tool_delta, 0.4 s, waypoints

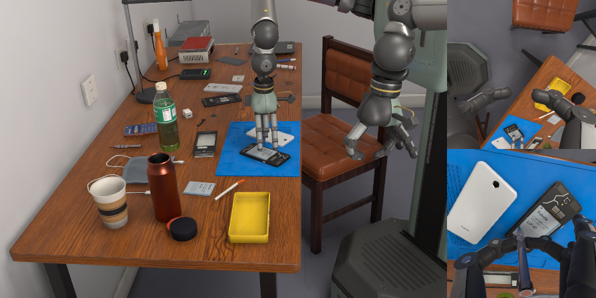R 68 710 1325, -4 100 0, 8 0 -100, 5, tips 0 -13 129, 23 81 144, 0 10 131, -23 81 144. L 266 552 884, -17 98 -8, -91 -18 -37, 26, tips 0 23 129, 23 -102 129, 0 -21 131, -23 -102 129. Base. Camera 770, -4 49 87, 100 8 0

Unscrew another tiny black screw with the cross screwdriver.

R504498502496501389495t500521484i500501500m500467468r500501500 L500500500501499500501t500501500i500500500m500500500r500500500 B500500500
